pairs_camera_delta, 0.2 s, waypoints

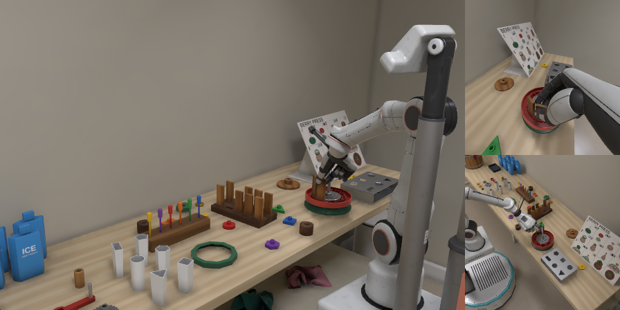R 340 92 1792, -36 72 60, 69 -22 69, 10, tips 21 51 177, 33 81 179, 9 82 178, -15 61 80, -31 60 72. Base. Camera 734, 2 -96 -29

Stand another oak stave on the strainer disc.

position x=-1 y=-2 z=-2 rotation rx=+0.1 ry=+0.1 rz=-0.5 grip=+19 thumb thumb_x=+0 thumb_y=-10 thumb_z=+0 index index_x=+1 index_y=+13 index_z=+0 middle middle_x=+0 middle_y=+11 middle_z=+0 ring ring_x=+0 ring_y=-1 ring_z=+6 little little_x=+0 little_y=-2 little_z=+4 | base forward=+0 left=+0 turn_left=+0.0
